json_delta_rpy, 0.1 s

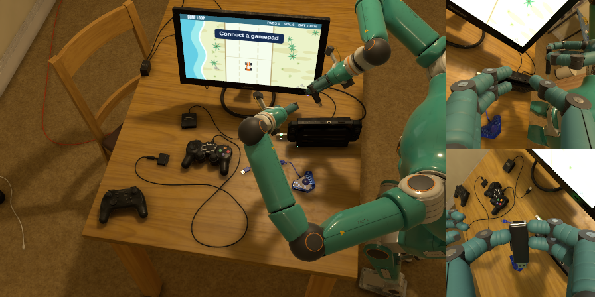R 468 -12 1010, 66 17 -73, -26 -86 -43, 18, tips 0 -20 129, 12 16 130, -12 16 130. L 513 98 1028, -11 -83 -55, -78 -28 56, 23, tips 0 21 145, 12 -19 147, -12 -19 146. Base. Camera 293 927 2097, 26 -50 -83, -92 -38 -6

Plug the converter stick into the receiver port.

{"right": {"position": {"x": 15.9, "y": 13.6, "z": 2.0}, "rotation": {"roll": -0.1, "pitch": -3.9, "yaw": 2.3}, "grip": 0.03}, "left": {"position": {"x": -0.4, "y": -4.5, "z": -2.8}, "rotation": {"roll": -0.2, "pitch": -0.6, "yaw": 0.2}, "grip": 0.19}}
